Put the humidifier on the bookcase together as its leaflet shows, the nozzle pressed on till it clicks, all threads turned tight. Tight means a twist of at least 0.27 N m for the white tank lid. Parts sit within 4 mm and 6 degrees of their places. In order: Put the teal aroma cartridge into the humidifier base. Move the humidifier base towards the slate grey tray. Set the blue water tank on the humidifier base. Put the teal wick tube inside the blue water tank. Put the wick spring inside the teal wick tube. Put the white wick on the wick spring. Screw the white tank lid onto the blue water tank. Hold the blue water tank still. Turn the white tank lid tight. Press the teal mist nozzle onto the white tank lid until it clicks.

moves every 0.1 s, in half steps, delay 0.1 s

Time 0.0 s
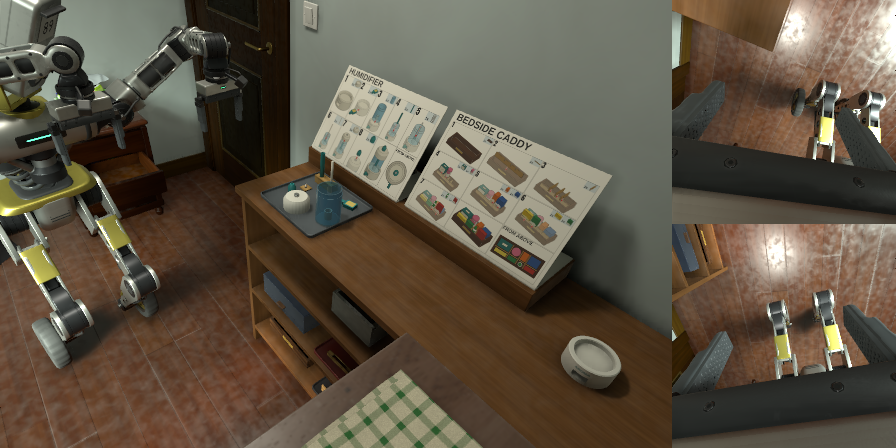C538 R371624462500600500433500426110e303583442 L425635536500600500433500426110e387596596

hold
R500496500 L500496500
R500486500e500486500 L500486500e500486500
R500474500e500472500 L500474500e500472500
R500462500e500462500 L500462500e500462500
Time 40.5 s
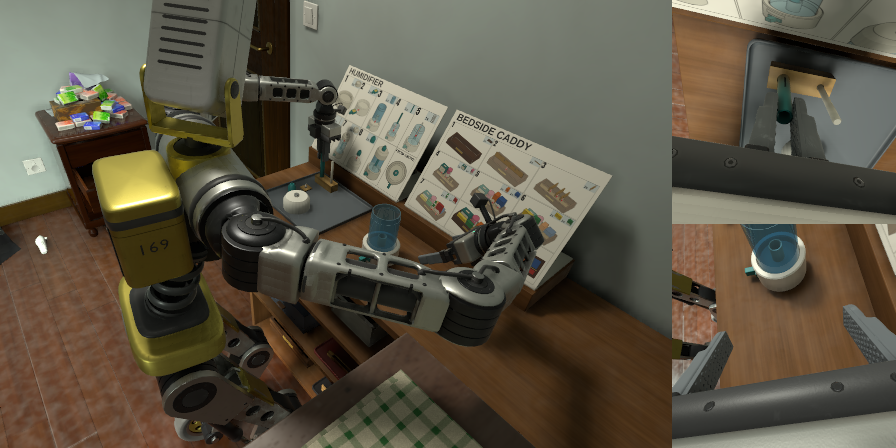C538 R568656431454569556577500563109e550606343 L499667551500600500561500421014e431605530

L500500500500500500496
L500500500500500500505
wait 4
L500480500
L500460500
L500442500
L498434499
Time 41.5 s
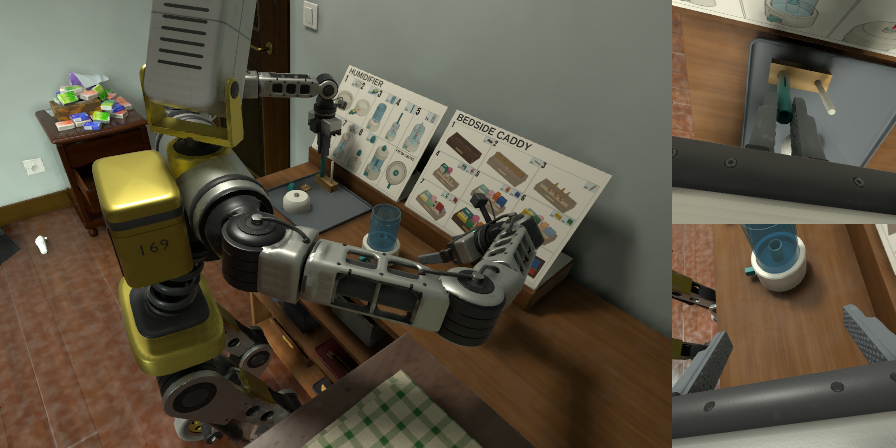C538 R568656431454569556577500563109e550606343 L499661551501600500561500421014e430604530

L501428494
L505428491e505470498
L509430484499500502500
L510432478
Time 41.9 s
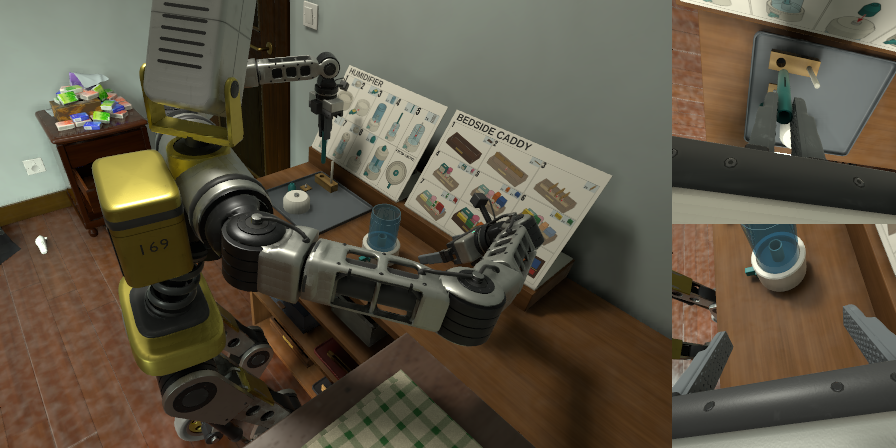C538 R568656431454569556577500563109e550606343 L500643549500600500561500421014e431597530

L513436468
L519440458
L531444437
L540446417
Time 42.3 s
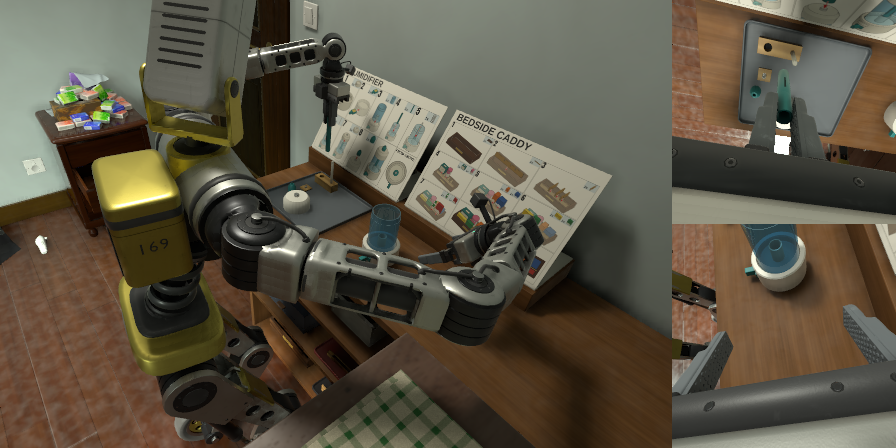C538 R568656431454569556577500563109e550606343 L504631541500600500562500421014e434594529

L546460402e542478487
L550476395e551478483
L552490392e555486480
L553496390e559490476
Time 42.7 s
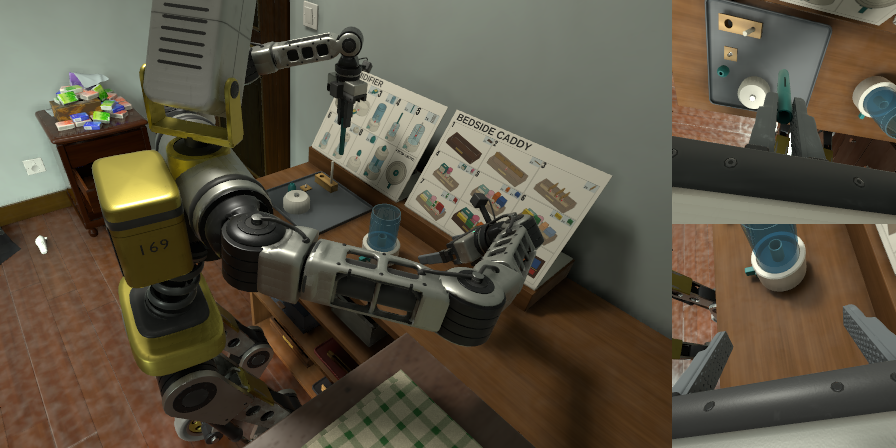C538 R568656431454569556577500563109e550606343 L514624519500600500562500421014e444589527

L553498390e565490470
L553496390e569490463
L553496390499500497500e570488457
L553496390
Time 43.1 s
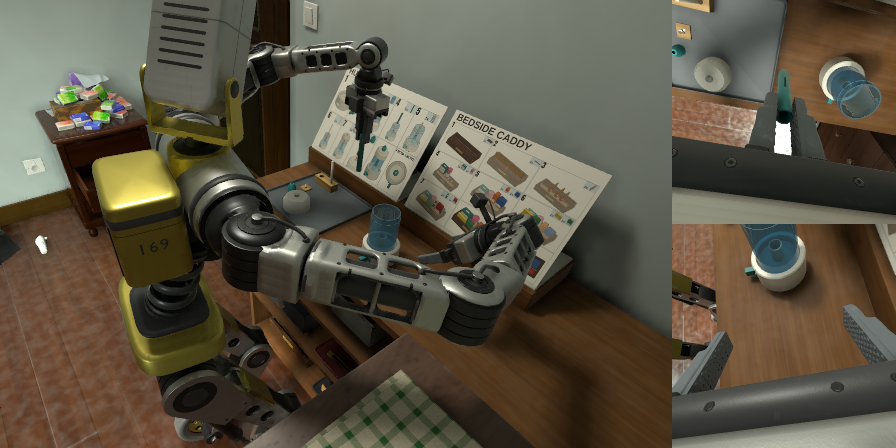C538 R568656431454569556577500563109e550606343 L527623492500600500562500421014e462586517

L553498390
L551500393
L543508407
L533516429
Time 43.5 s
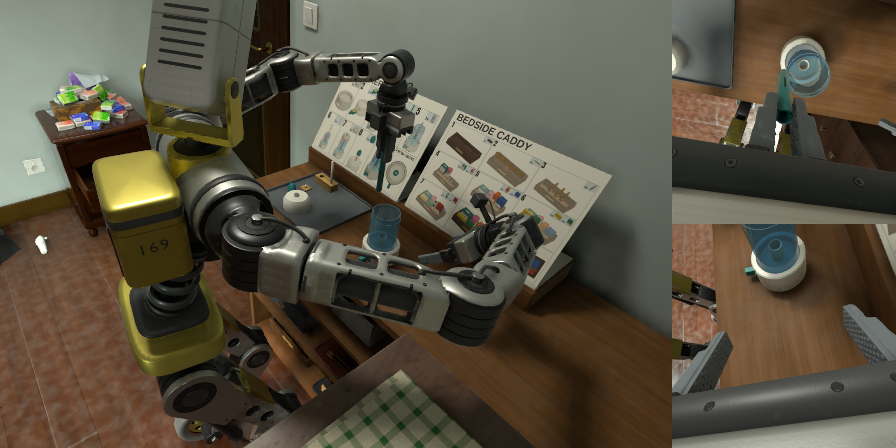C538 R568656431454569556577500563109e550606343 L538623469500600500562500421014e477585504

L520526461
L509530484
L502520497
Le496494502
